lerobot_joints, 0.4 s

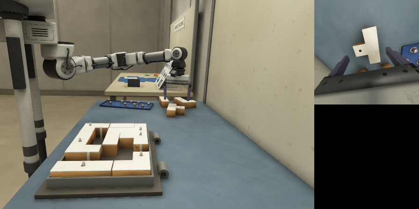R joints -33 93 83 91 86 97 64, 779 -116 89, 0 0 -100, -85 53 0, 108. Torso joints 607. Base. Camera 243 -1010 316, 42 87 -25, 91 -42 3
{"j1.pos": -33.2, "j2.pos": 93.4, "j3.pos": 82.6, "j4.pos": 90.5, "j5.pos": 86.2, "j6.pos": 97.4, "j7.pos": 64.3, "grip.pos": 99, "t1.pos": 607.2, "forward.pos": 0.0, "left.pos": 0.0, "turn_left.pos": 0.0}

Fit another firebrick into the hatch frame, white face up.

{"j1.pos": -33.2, "j2.pos": 92.0, "j3.pos": 83.1, "j4.pos": 90.7, "j5.pos": 87.6, "j6.pos": 96.9, "j7.pos": 64.9, "grip.pos": 99, "t1.pos": 604.8, "forward.pos": -0.1, "left.pos": -0.2, "turn_left.pos": 0.0}
